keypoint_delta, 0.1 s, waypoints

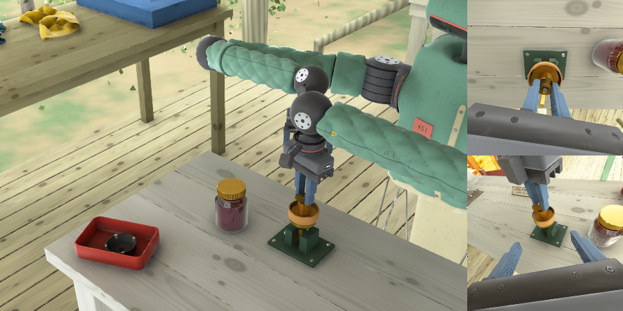R 175 734 1169, -11 56 -82, -99 0 13, 89. L 158 755 1040, 0 100 0, -61 0 79, 20. Camera 902, 0 53 85, 100 0 0

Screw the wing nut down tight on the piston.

R501500500499500499499500500 L501500500524501489478501512
